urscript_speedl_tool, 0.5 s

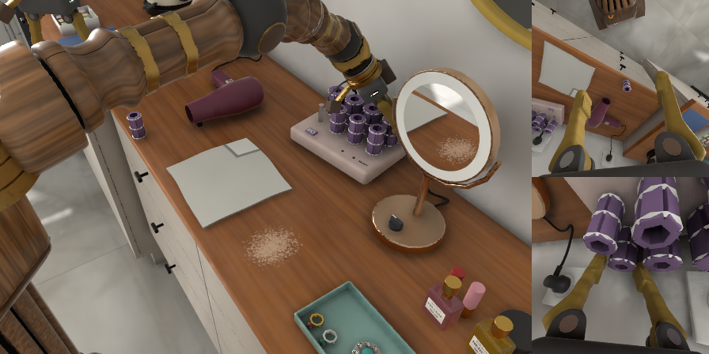R 242 518 729, 58 81 1, -3 1 100, 44. L -359 355 705, 0 100 0, -97 0 23, 100. Camera 622, -2 68 73, 100 4 0

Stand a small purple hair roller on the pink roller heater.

speedl(in_tool([-0.023, 0.011, -0.133, -0.09, 0.01, -0.11]), a=5) # right
rq_move(115) # right
speedl(in_tool([0.000, 0.000, 0.000, 0.00, 0.00, 0.00]), a=5) # left
rq_move(0) # left
